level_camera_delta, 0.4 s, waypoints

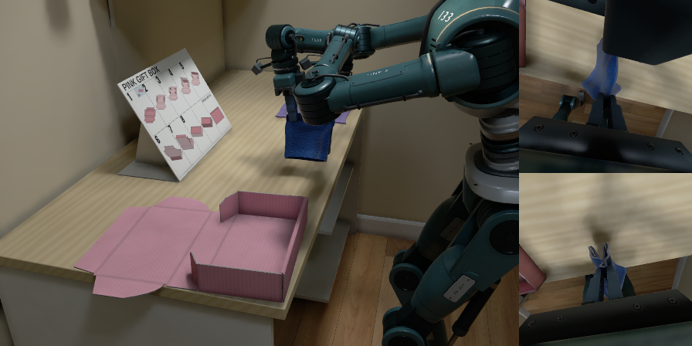R 80 477 1319, 16 99 -5, 27 0 96, 8. L 167 476 1298, -17 98 5, 27 0 96, 9. Base. Camera 1441, -1 44 90, 100 2 0

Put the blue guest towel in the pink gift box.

R528461478500497499496 L529461480500497499499 B500500500
